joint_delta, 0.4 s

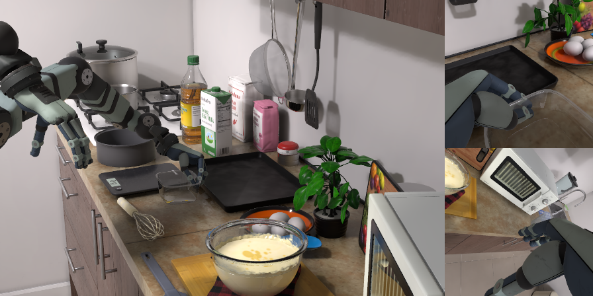R joints 157 8 71 99 71 -27 0, 437 -2 359, 0 0 -100, 100 0 0, 81, tips 13 -10 103, 18 89 104, 3 90 105, -11 90 102. L joints 161 75 -69 61 -58 -23 3, 339 662 53, 43 -51 -74, -77 -63 0, 0, tips 13 -34 104, 18 -44 106, 3 -43 105, -10 -40 102. Torso joints 782. Camera 1137 -904 751, -40 86 -33, 91 42 -1

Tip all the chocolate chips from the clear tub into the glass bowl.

R500499500500500500501500 L434523553476495512500500t500498499i499502499m500500500r500500500
